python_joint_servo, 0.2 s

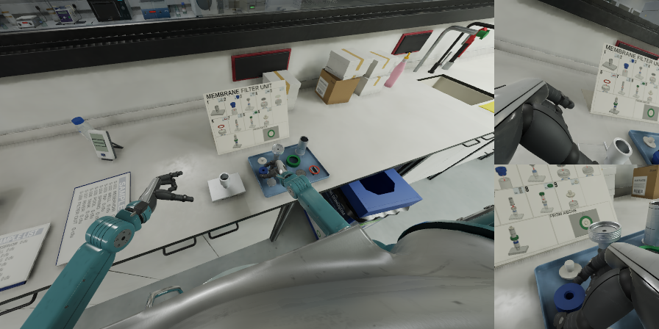R joints -1 16 -8 88 7 -26 72, 497 -249 31, 50 55 -67, 74 -67 0, 27, tips 15 17 124, 16 76 125, 6 44 74. L joints 4 32 -29 114 32 -32 69, 435 81 174, 17 -85 -50, -98 -19 0, 72, tips 15 12 123, 16 -106 124, 6 -44 74. Torso joints 502. Base. Camera 92 -25 653, 59 -20 -78, -33 -95 0
right.servo_j([-0.024, 0.273, -0.132, 1.535, 0.115, -0.452, 1.252])
right.gripper.move(0.027)
right.move_thumb(0.015, 0.017, 0.124)
right.move_index(0.016, 0.076, 0.125)
right.move_middle(0.006, 0.044, 0.074)
left.servo_j([0.072, 0.561, -0.506, 1.989, 0.550, -0.557, 1.202])
left.gripper.move(0.072)
left.move_thumb(0.015, 0.012, 0.123)
left.move_index(0.016, -0.106, 0.124)
left.move_middle(0.006, -0.044, 0.074)
torso.move(0.502)
base.move(0.000, 0.000, 0.000)

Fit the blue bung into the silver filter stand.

right.gripper.move(0.021)
right.move_thumb(0.015, 0.023, 0.124)
right.move_index(0.016, 0.070, 0.125)
right.move_middle(0.006, 0.044, 0.073)
